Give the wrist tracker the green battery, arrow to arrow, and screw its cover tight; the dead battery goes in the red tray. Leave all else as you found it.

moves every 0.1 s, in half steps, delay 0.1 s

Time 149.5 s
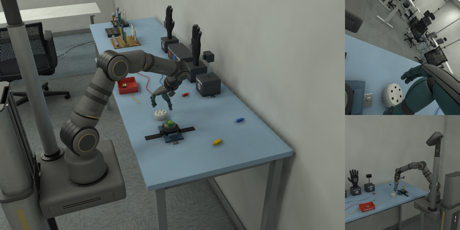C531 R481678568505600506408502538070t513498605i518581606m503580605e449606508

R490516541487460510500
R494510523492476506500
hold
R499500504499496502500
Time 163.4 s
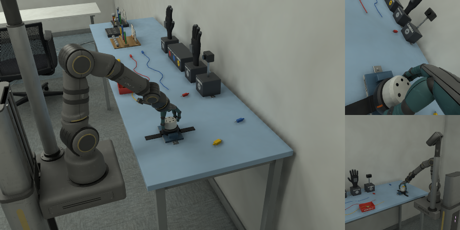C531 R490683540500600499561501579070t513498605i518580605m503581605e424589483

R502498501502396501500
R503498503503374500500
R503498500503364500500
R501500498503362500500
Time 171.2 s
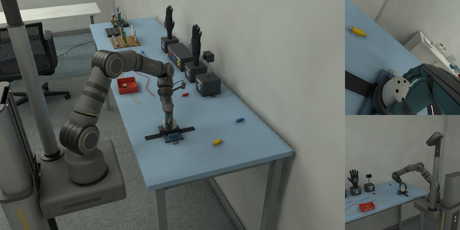C531 R490683541500600500496500400049t511508604i517570605m503570605e441605513

R500498500500526500500
R498498499502526501500
R498498499502526501500t512543486
R498498499500500500500
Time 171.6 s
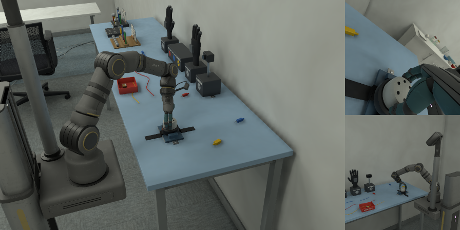C531 R490683541500600500483500401049t507509604i519570605m504571605e443606514

R498498499
Rt516543486m499480495
hold
hold
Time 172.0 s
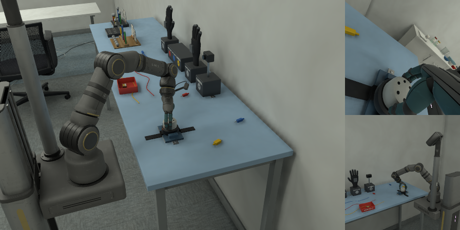C531 R490683541500600500487500401049t509508604i519570605m504571605e442606514

Rt515543486i498472493m500482495
Rt508521497i498486498m500491498
R501498498502502501500t499500500i500500501m500500501
Rt500499500i500501500m500501500
R500498500500500500500t500499500i500502500m500502500
Rt501499500i500502500m500502500
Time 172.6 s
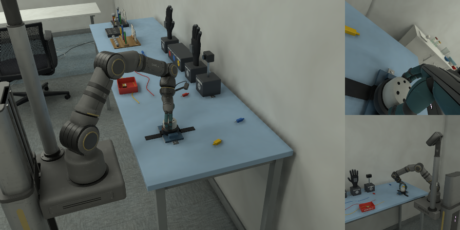C531 R490683541500600500488500401054t508506604i519572606m504573606e442606514

R500500500500498500500t501498500i500503500m500503500
Rt502491500i499509500m500508500
R501496498500498500500t503490500i499512500m500511500
R501482496500496500500t503493500i499508500m500508500
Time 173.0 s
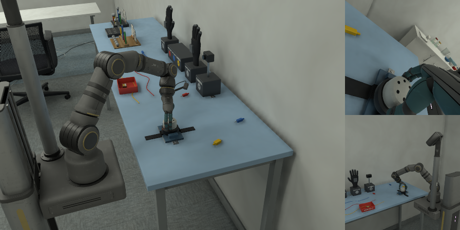C531 R490683541500600500489500401069t510499604i519581606m504580606e442606514

R501462496500494500500t503498500i499501499m500502499
R497432495503486497500t502501500i499496500m500498499
R494408492506476492500
R484394484512456479500
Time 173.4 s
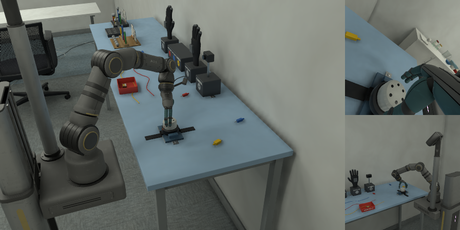C531 R490674541502600501496501400071t513497604i518581605m504581605e438601510

R475392477518442468500
R469400474519436461500
R471414476516440462500
R477434481511452468500
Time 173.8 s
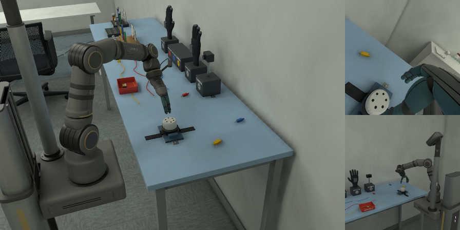C531 R486657537519597515531509405071t513498604i517581605m504581605e424590491

R486452486508466475500
R492472491504480485500
hold
hold
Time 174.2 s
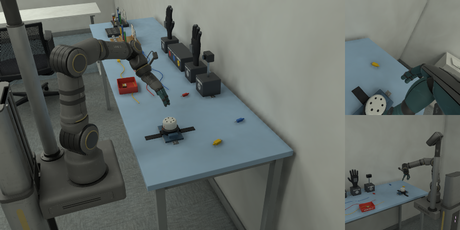C531 R484651536527594522546508412071t513498604i517581605m504581605e418588482

hold
hold
hold
hold
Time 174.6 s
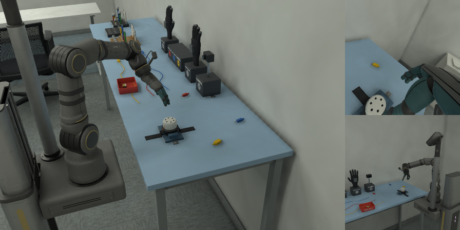C531 R484651536527594522546508412071t513498604i517581605m504581605e418588481

hold
R503500500
hold
hold
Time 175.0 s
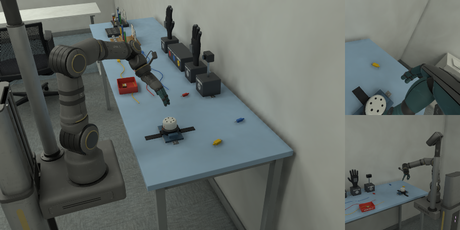C531 R484651536527594522546508412071t513498604i517581605m504581605e418588482

done
